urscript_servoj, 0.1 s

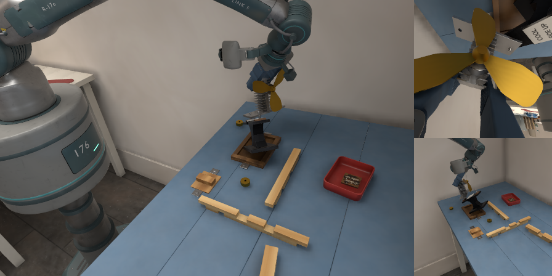R joints -14 66 55 29 83 -131, 629 273 972, -46 39 -80, -70 -71 5, 40. Torso joints 278. Base. Camera 733 -509 1340, -28 77 -58, 96 25 -12
servoj([-0.2429, 1.1520, 0.9591, 0.5131, 1.4551, -2.2795])
rq_move(143)
set_torso([0.278])
set_base([0.000, 0.000, 0.0000])

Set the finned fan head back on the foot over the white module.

servoj([-0.2268, 1.1571, 0.9523, 0.5456, 1.4665, -2.2927])
rq_move(167)
set_base([0.000, 0.000, -0.0001])
